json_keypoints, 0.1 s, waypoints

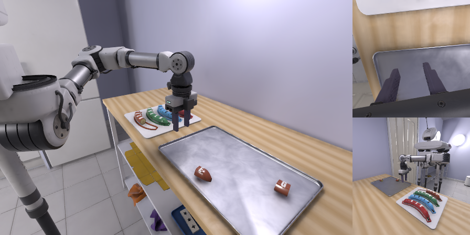R 636 -8 85, -1 1 -100, 99 15 0, 44. Base. Camera 326 -458 379, 49 76 -43, 84 -55 -2
{"arm": {"points": [636.8, -9.0, 204.5, 604.5, -12.4, 84.7, 667.6, -3.0, 84.4]}, "base": [0.0, 0.0, 0.000]}

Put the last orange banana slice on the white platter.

{"arm": {"points": [660.9, -105.3, 204.3, 629.0, -107.9, 84.4, 692.4, -101.7, 84.3]}, "base": [0.4, 0.4, 0.000]}
